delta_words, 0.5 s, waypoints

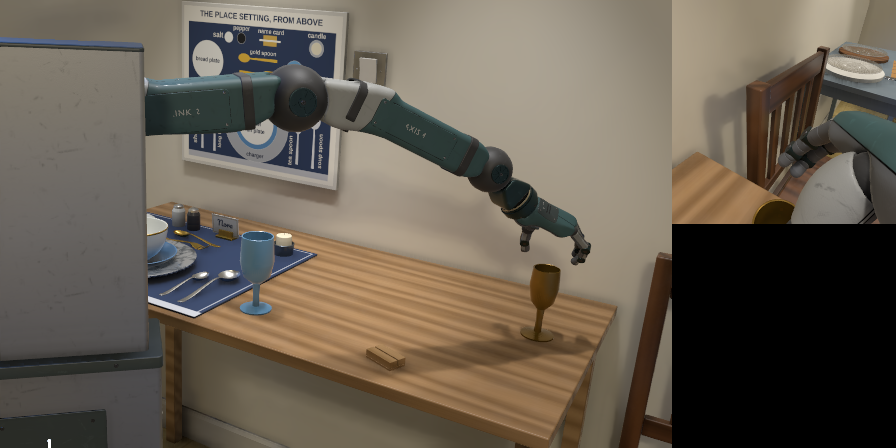R 421 414 1269, 19 82 53, 94 0 -34, 74, tips 15 2 125, 21 91 125, 4 92 126. Base. Camera 583, 2 29 96, 100 -6 0

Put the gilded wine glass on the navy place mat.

R left 3 down 55 near 6 tipaway 0t500499500i500500500m500500500 B500500500
